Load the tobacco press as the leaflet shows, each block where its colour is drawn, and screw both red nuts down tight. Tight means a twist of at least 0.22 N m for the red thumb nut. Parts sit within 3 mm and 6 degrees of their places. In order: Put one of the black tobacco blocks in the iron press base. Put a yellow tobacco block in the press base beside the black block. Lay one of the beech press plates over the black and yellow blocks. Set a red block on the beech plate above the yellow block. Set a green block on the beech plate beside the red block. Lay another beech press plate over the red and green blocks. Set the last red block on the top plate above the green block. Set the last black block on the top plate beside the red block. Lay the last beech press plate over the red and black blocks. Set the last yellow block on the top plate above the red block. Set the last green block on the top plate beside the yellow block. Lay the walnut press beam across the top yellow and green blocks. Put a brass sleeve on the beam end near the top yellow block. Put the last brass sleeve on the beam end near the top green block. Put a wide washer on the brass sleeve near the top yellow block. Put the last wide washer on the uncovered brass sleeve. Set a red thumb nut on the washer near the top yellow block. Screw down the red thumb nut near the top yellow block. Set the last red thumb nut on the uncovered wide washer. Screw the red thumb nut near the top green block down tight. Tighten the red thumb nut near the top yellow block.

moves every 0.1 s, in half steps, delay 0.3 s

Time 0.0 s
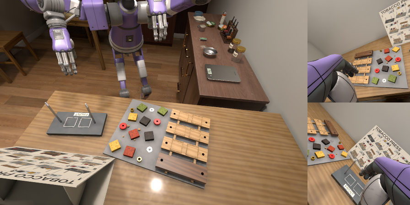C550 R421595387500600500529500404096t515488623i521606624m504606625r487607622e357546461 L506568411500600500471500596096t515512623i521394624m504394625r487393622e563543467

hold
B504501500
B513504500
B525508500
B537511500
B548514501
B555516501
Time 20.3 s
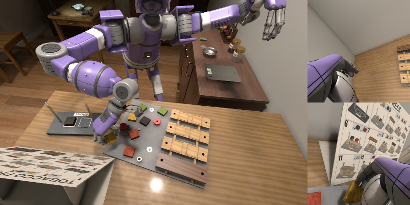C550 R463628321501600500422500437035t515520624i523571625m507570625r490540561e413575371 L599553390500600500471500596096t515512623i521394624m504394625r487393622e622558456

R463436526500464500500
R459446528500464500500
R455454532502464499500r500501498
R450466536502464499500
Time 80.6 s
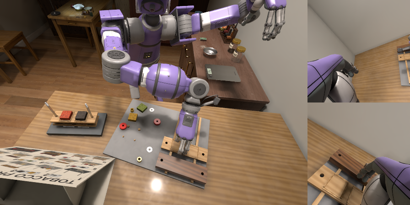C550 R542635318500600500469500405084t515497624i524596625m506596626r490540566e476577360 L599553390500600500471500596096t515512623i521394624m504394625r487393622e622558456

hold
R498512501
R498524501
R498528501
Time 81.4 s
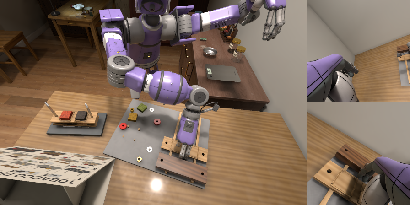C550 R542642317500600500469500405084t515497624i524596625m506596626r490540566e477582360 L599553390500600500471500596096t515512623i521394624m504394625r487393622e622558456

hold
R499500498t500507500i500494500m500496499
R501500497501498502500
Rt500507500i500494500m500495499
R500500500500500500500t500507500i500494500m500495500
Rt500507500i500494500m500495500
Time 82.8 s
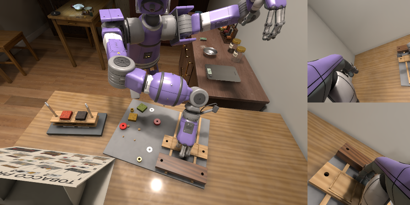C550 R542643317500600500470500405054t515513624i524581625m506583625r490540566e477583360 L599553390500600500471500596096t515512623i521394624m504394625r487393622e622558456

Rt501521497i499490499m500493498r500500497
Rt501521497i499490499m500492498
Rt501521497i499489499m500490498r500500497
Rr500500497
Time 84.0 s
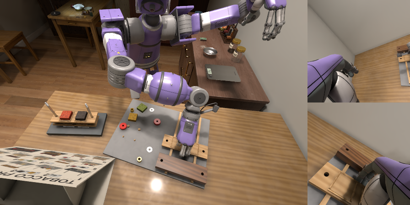C550 R541641317500600500470500405051t515514624i524580625m506581625r490540558e476581359 L599553390500600500471500596096t515512623i521394624m504394625r487393622e622558456

R403452523500494500500e393466497
R398454525501492502500
R400456524503492501500r500501499
R397456523503492501500
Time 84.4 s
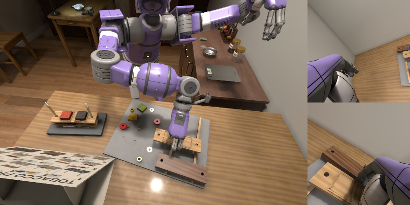C550 R530632320500600499472499404051t515514624i524580625m506581625r490541557e462575358 L599553390500600500471500596096t515512623i521394624m504394625r487393622e622558456

R397456523501492502500
R397454523500494500500e393482540
R399456522502494499500e399482548
R397454523503492501500
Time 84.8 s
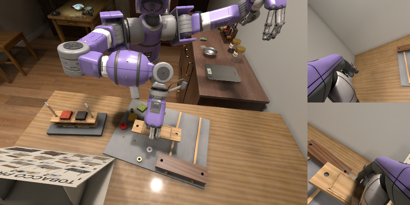C550 R508622325500600500478500402051t515514624i524580625m506581625r490543556e438570360 L599553390500600500471500596096t515512623i521394624m504394625r487393622e622558456

R400458524503492501500
R397460523501494502500
R397466523501494502500
R395472524500492500500
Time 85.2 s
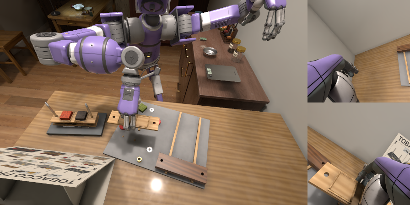C550 R486612330500600500483500401051t515514624i524580625m506581625r490543556e416567370 L599553390500600500471500596096t515512623i521394624m504394625r487393622e622558456

R391478525500492500500
R391486525501492502500
R391490525501494502500
R393494525500494500500
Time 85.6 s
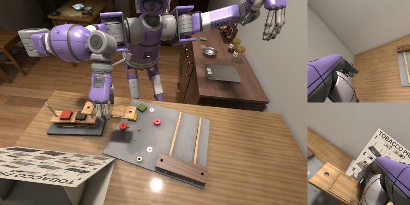C550 R461604336500600499490499401051t515514624i524580625m506581625r490543556e392573391 L599553390500600500471500596096t515512623i521394624m504394625r487393622e622558456

R393496525500492500500
R397500523502492499500
R407508521503494501500
R443520513
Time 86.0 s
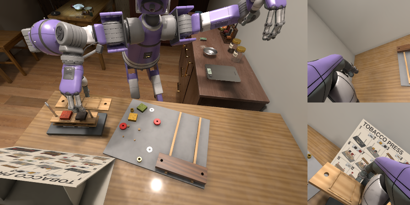C550 R437602341500600499495499400051t515514624i524580625m506581625r490543556e381582412 L599553390500600500471500596096t515512623i521394624m504394625r487393622e622558456

R476530505
R494522500
R500508500
hold
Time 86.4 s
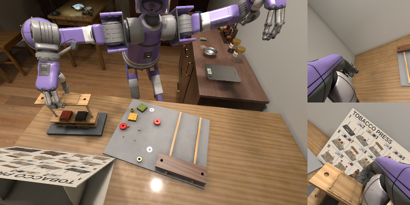C550 R421605345500600500499500400051t515514624i524580625m506581625r490543556e379587425 L598553390500600500471500596096t515512623i521394624m504394625r487393622e622558456

hold
hold
R500500500500502500500
R500502500501504497500
R501506502
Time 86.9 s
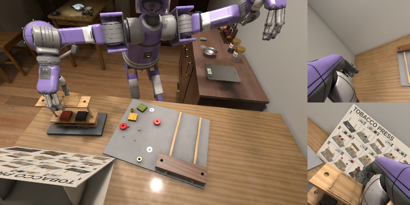C550 R421607345500600500498500400051t515514624i524580625m506581625r490543556e379587425 L599553390500600500471500596096t515512623i521394624m504394625r487393622e622558456

R501508502
R500506500
R499506498
R500506500
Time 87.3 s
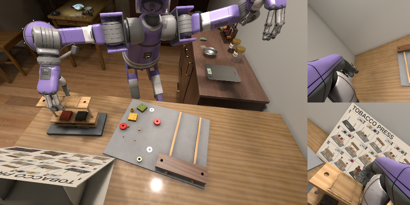C550 R421608345501600501497501400051t515514624i524580625m506581625r490543556e379587426 L599553390500600500471500596096t515512623i521394624m504394625r487393622e622558456

R500506500
R500506500t500521496i500489499
R500506500
R500506500
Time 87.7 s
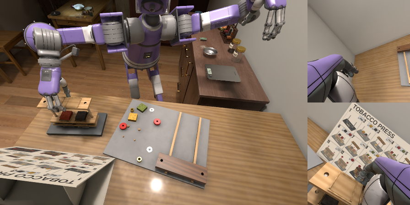C550 R421609345501600501497501400051t515514624i524580625m506581625r490543556e379587426 L599553390500600500471500596096t515512623i521394624m504394625r487393622e622558456

R500504500
R500502500
hold
hold
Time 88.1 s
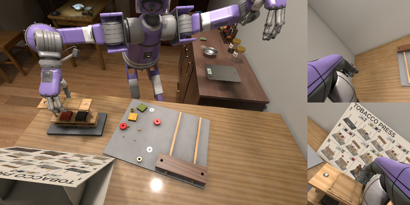C550 R421611345501600501497501400051t514514624i524580625m506581625r490543556e379587427 L599553390500600500471500596096t515512623i521394624m504394625r487393622e622558456

R502514499e500508504
R502530499e500510506
R500544500
R498554501
R500552500
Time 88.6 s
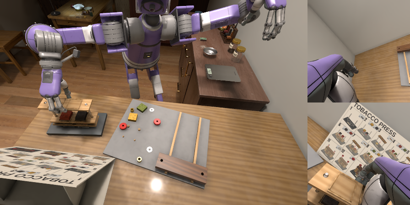C550 R421613345501600501497501400051t514514624i524580625m506581625r490543556e379588427 L599553390500600500471500596096t515512623i521394624m504394625r487393622e623558456

R500544500
R500532500t502521497m500491499
R500524500
R500514500
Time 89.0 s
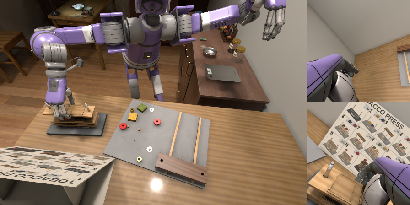C550 R421624345501600501497501400051t514514624i524580625m506580625r490543556e378589430 L599553390500600500471500596096t515512623i521394624m504394625r487393622e622558456

hold
hold
Rt501511499i499495500m500495499
R500498500t500499500i500499500m500499500
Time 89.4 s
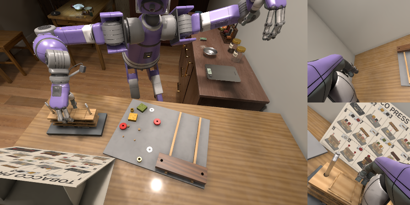C550 R421628345501600501497501400051t514514624i525580625m506581625r490543556e378589431 L599553390500600500471500596096t515512623i521394624m504394625r487393622e622558456

Ri500501500m500501500
R500498500t500499500i500502500m500502500
R500496500t500499500i500503500m500503500
R500492500t500498500i500503500m500503500
R500484500t500495500i500503500m500504500r500499504
R500472500t500496500m500502500r500497506e501506493
R500446500t500498500i499501500r500498508
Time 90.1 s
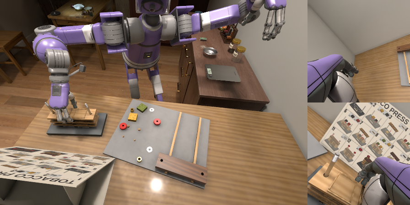C550 R421627345501600501497501400057t514511624i524583625m506584625r490543556e378588431 L599553390500600500471500596096t515512623i521394624m504394625r487393622e622558456

R504422498500498500500
R518412501500492500500r500500504
R535418505500482500500
R551446509500472500500r500500502
